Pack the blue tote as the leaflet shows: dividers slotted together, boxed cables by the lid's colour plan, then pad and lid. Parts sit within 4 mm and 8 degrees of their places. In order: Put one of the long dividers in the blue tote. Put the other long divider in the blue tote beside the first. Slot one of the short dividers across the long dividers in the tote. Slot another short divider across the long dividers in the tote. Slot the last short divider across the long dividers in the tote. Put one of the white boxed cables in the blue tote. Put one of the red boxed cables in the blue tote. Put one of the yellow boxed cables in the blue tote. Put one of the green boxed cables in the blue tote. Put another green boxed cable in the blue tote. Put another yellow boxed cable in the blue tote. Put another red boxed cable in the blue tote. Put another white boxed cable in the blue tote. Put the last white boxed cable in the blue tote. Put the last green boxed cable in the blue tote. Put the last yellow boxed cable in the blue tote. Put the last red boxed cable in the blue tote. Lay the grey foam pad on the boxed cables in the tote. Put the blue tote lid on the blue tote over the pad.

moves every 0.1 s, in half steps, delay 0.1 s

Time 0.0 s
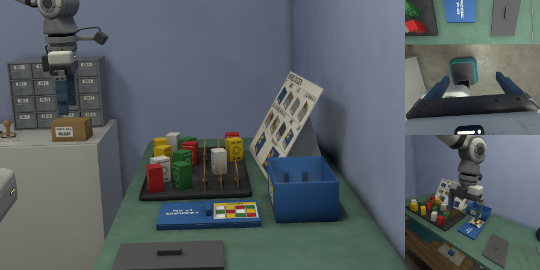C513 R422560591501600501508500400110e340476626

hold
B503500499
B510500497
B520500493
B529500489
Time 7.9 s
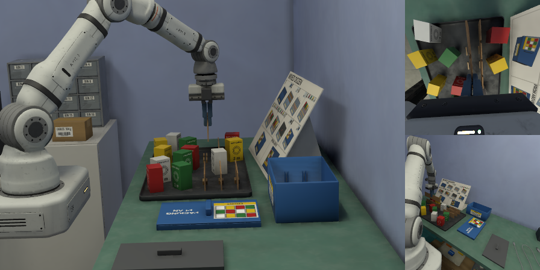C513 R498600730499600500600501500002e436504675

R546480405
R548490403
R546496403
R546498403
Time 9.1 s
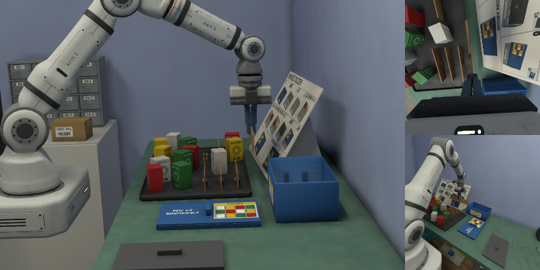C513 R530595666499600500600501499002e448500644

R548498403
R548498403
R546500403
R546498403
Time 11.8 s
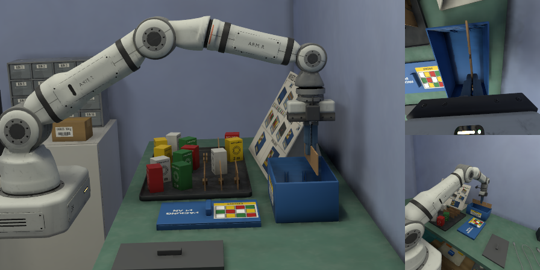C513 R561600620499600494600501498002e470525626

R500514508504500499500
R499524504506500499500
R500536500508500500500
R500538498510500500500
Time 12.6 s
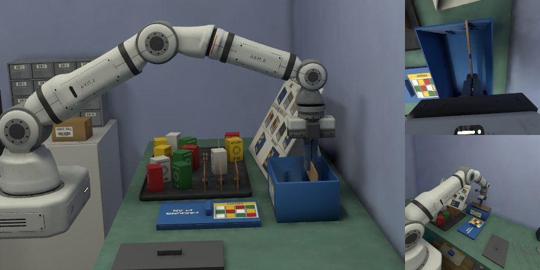C513 R561608621499600501600501498002e472527624

hold
R500502500500498500500
R500508500500496500500
R500520500
R498532500
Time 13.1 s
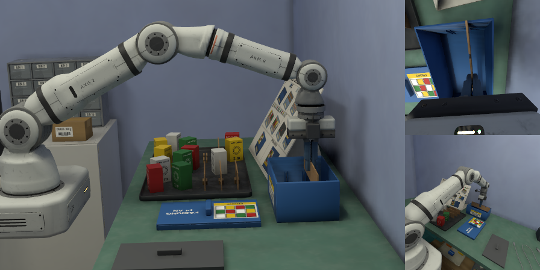C513 R561609621499600501600501499002e472527624

R498544500
R500552500
R500550498
R500538498
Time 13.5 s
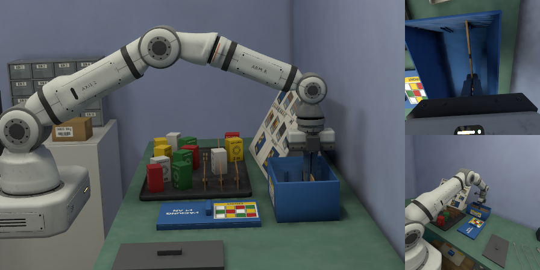C513 R561619621499600501600501499002e474532624

R498522500
R498512500
R500504500
hold
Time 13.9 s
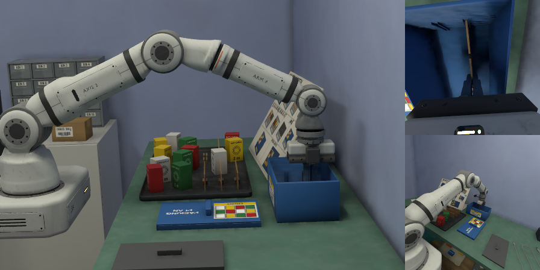C513 R561624621499600501600501499002e475533624

hold
R500500500500500500515
R500500500500500500512
hold
hold
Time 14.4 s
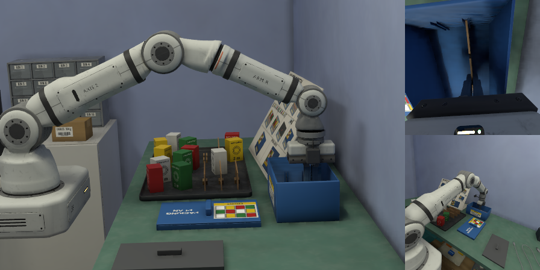C513 R561624621499600500600501499007e475533624

hold
hold
hold
hold
R498480500
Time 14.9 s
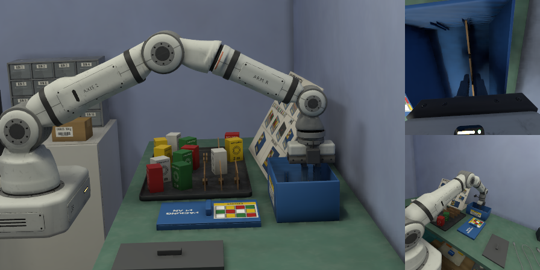C513 R561624621499600500600501499014e475533624

R498456500
R497428505
R491412514
R472424542
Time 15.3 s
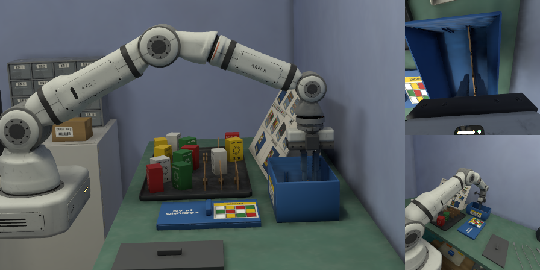C513 R560610622499600500600501499014e471526625

R450450569
R439474585
R438486588
R438494588
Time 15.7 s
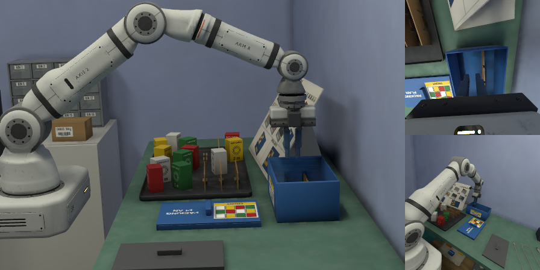C513 R549603639500600500600500499014e462513633

R438498590
R441500593
R445500594
R448500596
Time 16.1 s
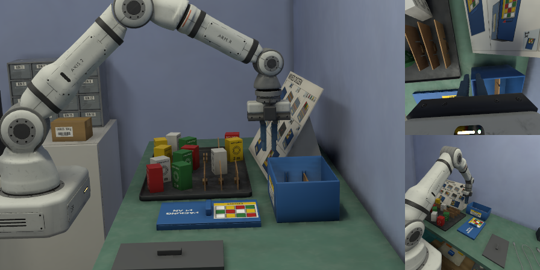C513 R536603658499600500600501499014e454505642

R450498598
R454498599
R459500600
R463500601
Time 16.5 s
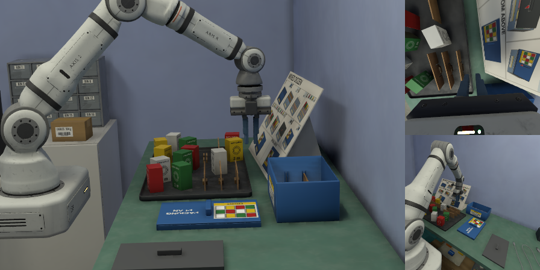C513 R527603677499600500600501499014e449503649

R465500603
R470500604
R474500605500498498500
R480500606
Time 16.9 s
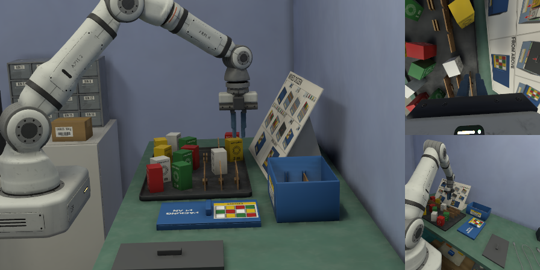C513 R520603699499600500600501499014e446504659

R482500605502500500500
R486500593
R487500578
R491500555
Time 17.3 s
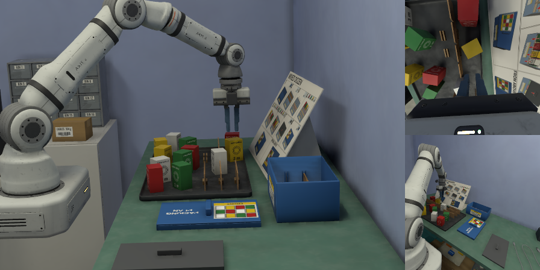C513 R516603720500600500600500500014e446508670

R494500534
R498500513
hold
R500500500
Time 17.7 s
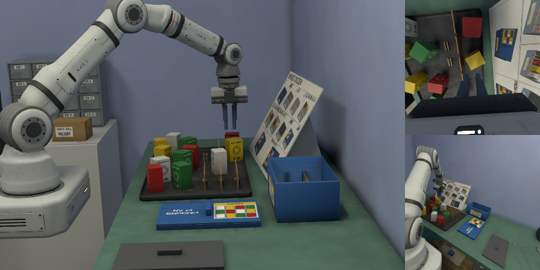C513 R515603726500600500600500500014e446511674

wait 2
R493502514
R483504530
R473508550
R465512562
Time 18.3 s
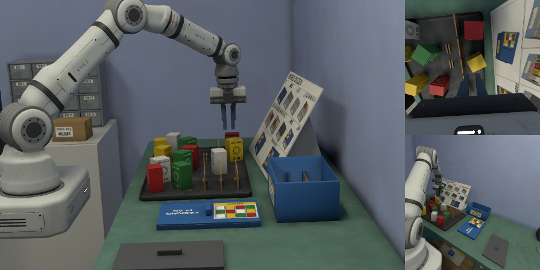C513 R513604730500600501600500500014e445512676

R466520564
R470530555
R483544530
R494554509500500500500
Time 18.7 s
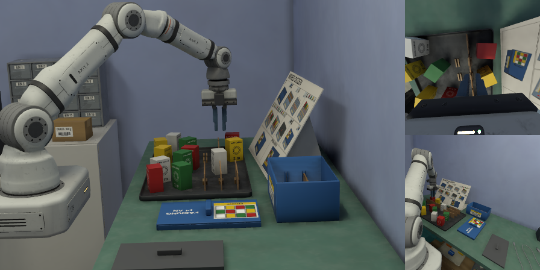C513 R506608742500600500600500500014e443516683

R500560500
R500556500
R500542500
R500526500500500500486
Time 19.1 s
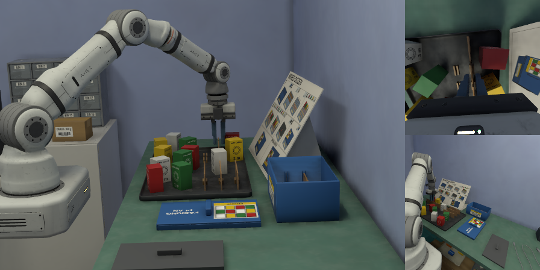C513 R506620743499600500600501500014e445521686

R498514500
hold
R500500500
hold
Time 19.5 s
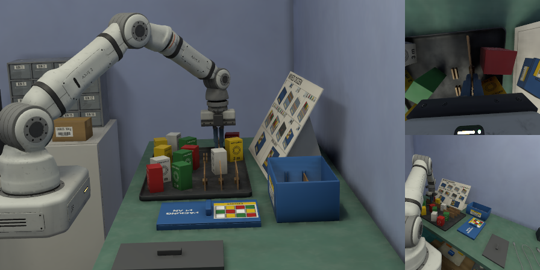C513 R505624744499600500600501500003e446523687

hold
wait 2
R500480500
R500456500
R502424498
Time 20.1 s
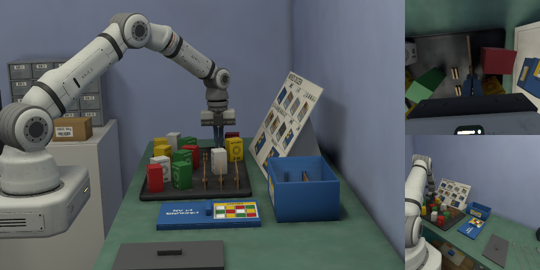C513 R505622744499600500600501500002e445521686

R504406491
R510406467
R519420441
R526442417
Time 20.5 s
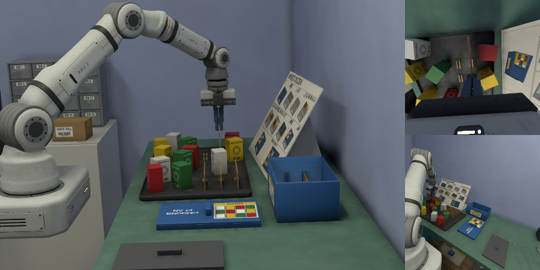C513 R507603739500600500600500500002e442512679

R530462404
R533480400
R535490397
R534496395
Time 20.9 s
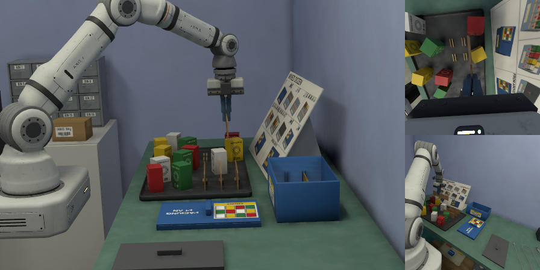C513 R513596721500600500600500500002e443506670

R534496395
R534498395
R534498395
R532498396
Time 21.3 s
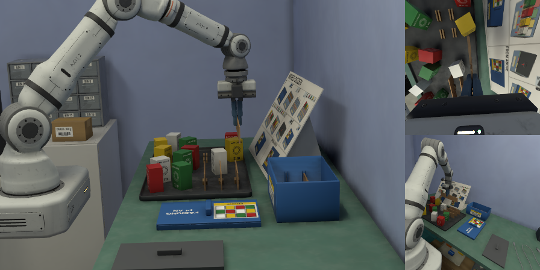C513 R521595699500600500600500500002e444502659

R535498397
R535498397
R534498395
R534496395
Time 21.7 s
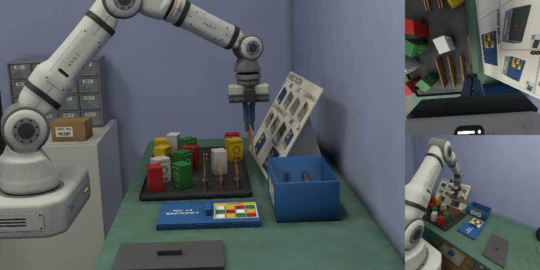C513 R529595674500600500600500500002e448501647

R534496395
R535498397
R533500398
R532500396
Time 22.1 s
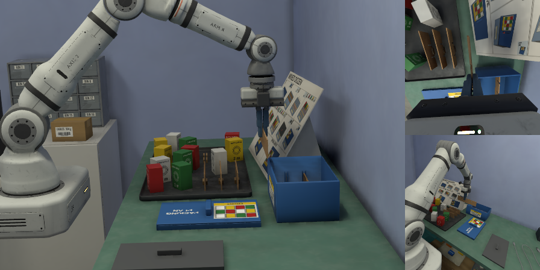C513 R537594651500600500600500500002e452503637

R534498395
R534496395500502500500
R533498400
R529498411
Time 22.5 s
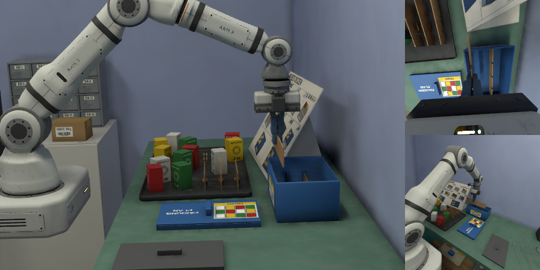C513 R543594632500600501600500499002e456506629

R524500424
R518498447
R510500467
hold
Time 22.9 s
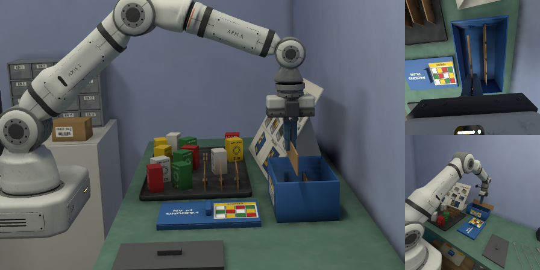C513 R549594615500600501600500499002e460511622

R501500496
hold
hold
hold
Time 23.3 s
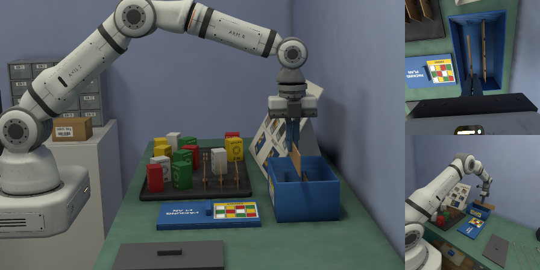C513 R550594613500600500600500499002e460511621

R501504524498500500500
R501508545496500501500
R502514553494500499500
R501516545494500499500
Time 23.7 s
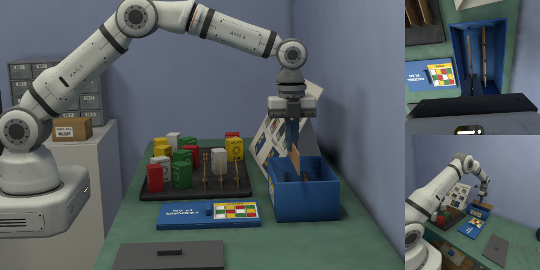C513 R550596621500600498600500499002e461511625

R500520533496500501500
R500520520496498501500
R500516512
R498510513
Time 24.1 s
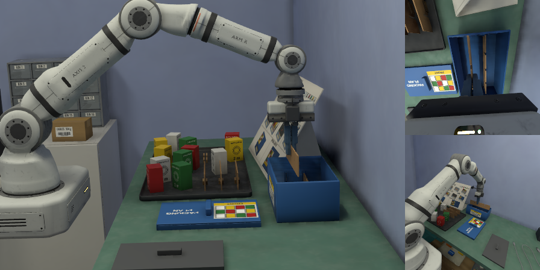C513 R550600626499600495600501500002e462513628

R500514508504500499500
R498522502506500499500
R500534498508500500500
R500538498508500500500
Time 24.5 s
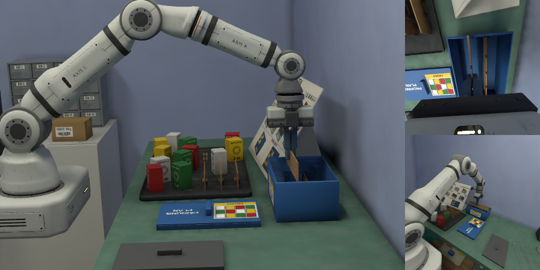C513 R550603627500600497600500500002e462513628

R500526498
hold
hold
hold
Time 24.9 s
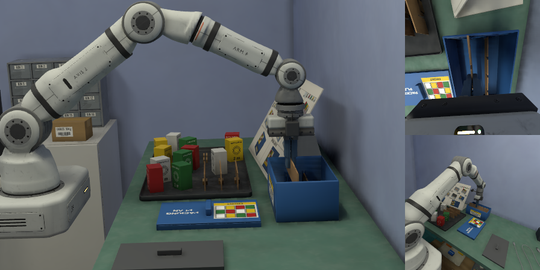C513 R550608627500600500600500500002e464515627

hold
R498502498502502500500
R496508499
R496520501
R498532500
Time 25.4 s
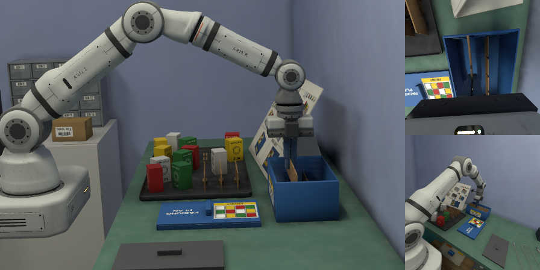C513 R549609626500600501600500499002e464515627

R500546500
R500554500
R498548500
R500536500
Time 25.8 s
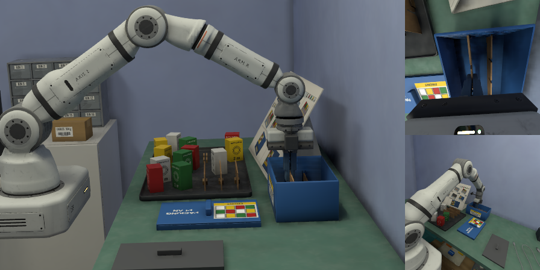C513 R549618626500600501600500499002e466518627

R500522500
R500514500
hold
hold
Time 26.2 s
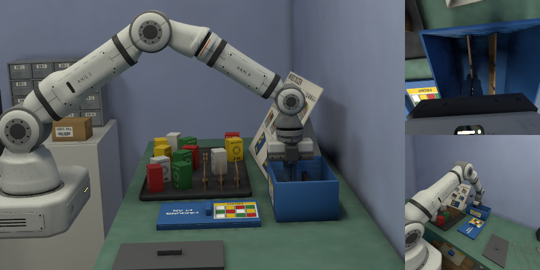C513 R549624626500600501600500499002e468521627

hold
R500500500500500500514
R500500500500500500512
hold
hold
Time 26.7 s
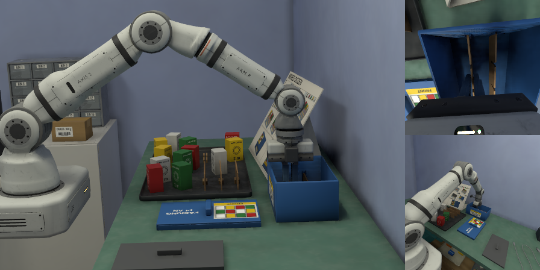C513 R549624626500600501600500499012e468521627

hold
hold
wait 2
R498480500
R498456500
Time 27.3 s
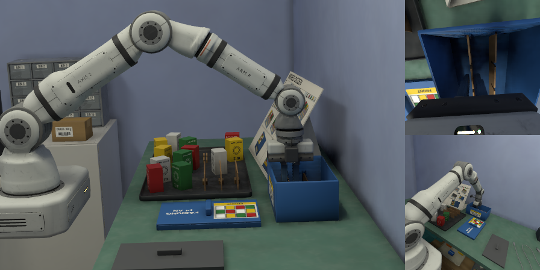C513 R549624626500600501600500499014e468521627

R497428505
R491412514
R472426542
R453454571
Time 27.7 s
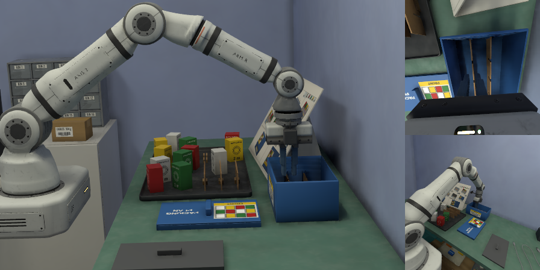C513 R548608629500600501600500499014e461512629

R442480587
R440492589
R438498590500498500500
R442502589
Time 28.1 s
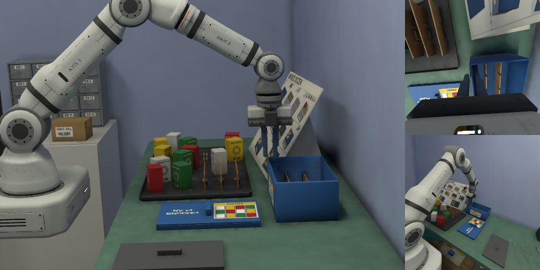C513 R535604647500600501600500499014e452503638

R449504580
R456504564
R470502545
R481500528
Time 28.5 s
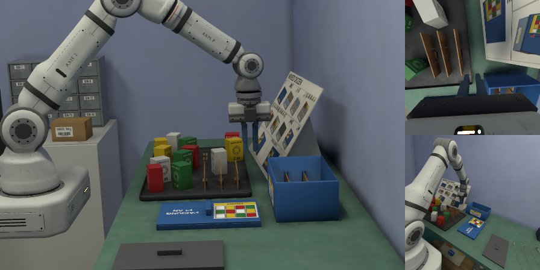C513 R525605663500600501600500500014e447499644

R492500512
hold
R500500500
hold
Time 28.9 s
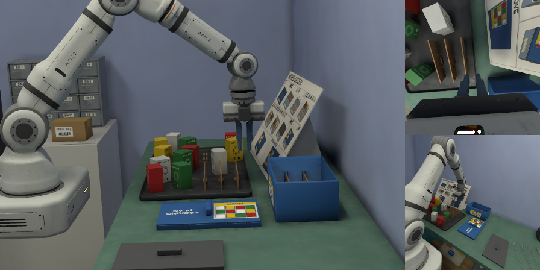C513 R523605665500600501600500500014e446499644

hold
hold
R486508491500496500500
R472520483500494500500
R469538480500494500500
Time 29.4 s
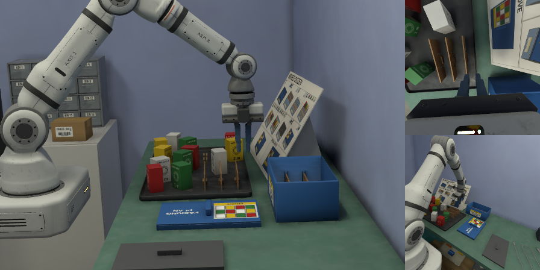C513 R521607664500600501600500501014e446498644

R476554484500494500500
R486562491
R495560497
R500546500
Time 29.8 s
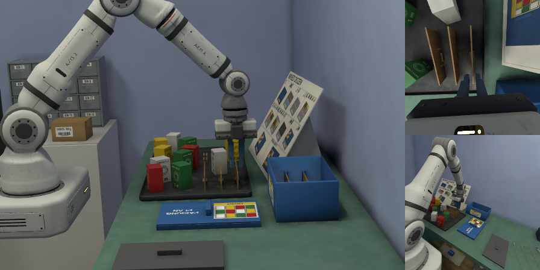C513 R517619661500600501600500505014e448501644

R500532500500500500486
R498514500
R498506500
hold
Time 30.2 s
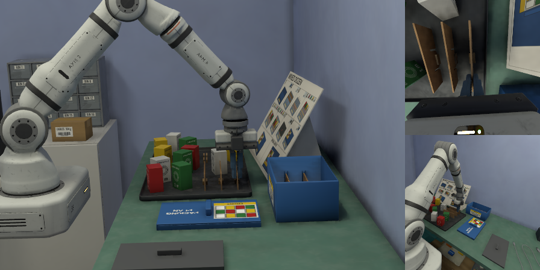C513 R517624661500600501600500504003e451503644

hold
hold
hold
R498480498
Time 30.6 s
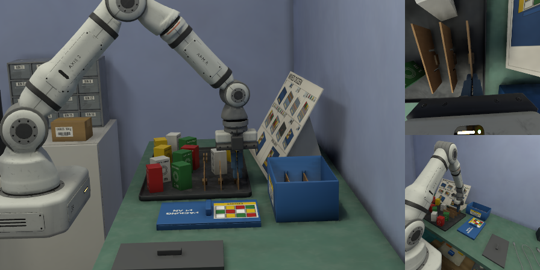C513 R517624661501600501600499504002e450503644

R498456498
R500422498500502500500
R503400493500506500500
R510410478500518500500
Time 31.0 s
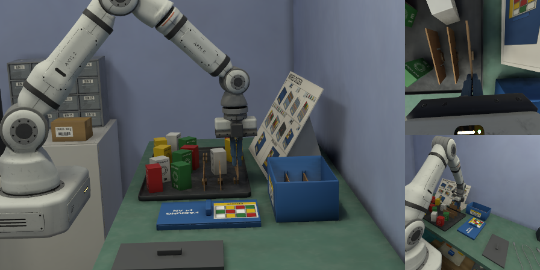C513 R517612661500600501600500503002e446499643

R517434462500532500500
R522456455500538502500
R521470453500540502500
R522482455498540500500
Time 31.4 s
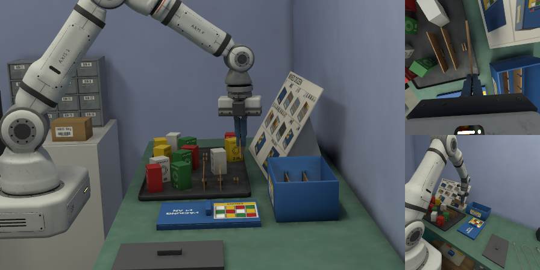C513 R521599653500600501598500480002e441494639

R520488455498540500500
R520490455500540500500
R519494453500538500500
R521496453500538500500
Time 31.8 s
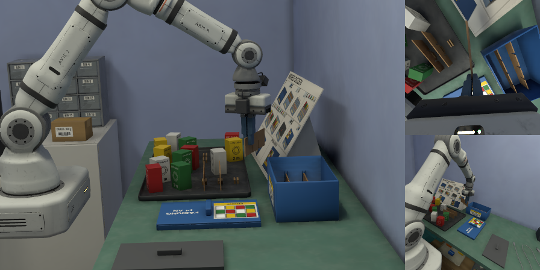C513 R526596642500600501586501449002e444496634

R520496455500538500500
R520498455500540498500
R519500453498540498500
R522498455498538500500
